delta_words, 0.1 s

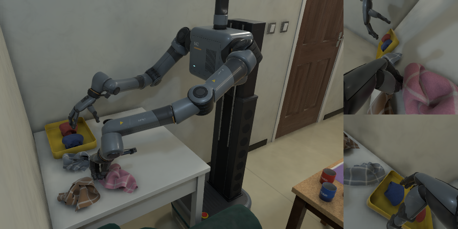R -416 586 1052, -2 100 -1, -86 -3 -51, 96, tips 17 -12 122, 29 104 124, 6 106 125, -18 105 121. L -279 677 780, -14 99 -10, 61 1 -79, 0, tips 14 -45 123, 23 -47 124, 6 -50 126, -13 -47 121. Base. Camera 1477, 0 46 89, 100 0 0

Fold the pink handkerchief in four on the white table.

R right 0t500500501i500500500m500500500r500500500 L right 1 up 16 open 1t509465480i498520489m500514492r500499500 B500500500
